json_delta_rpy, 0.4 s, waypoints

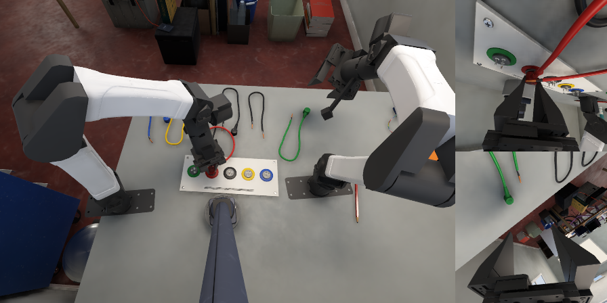R 321 -325 135, 61 14 -78, 32 85 41, 75. L 134 26 29, -57 -20 -80, 34 -94 0, 21. Camera -99 -5 624, 43 -4 -90, -8 -100 0

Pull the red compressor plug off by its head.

{"left": {"position": {"x": 0.2, "y": -4.6, "z": 35.2}, "rotation": {"roll": -0.5, "pitch": -0.1, "yaw": -0.2}, "grip": 0.14}}
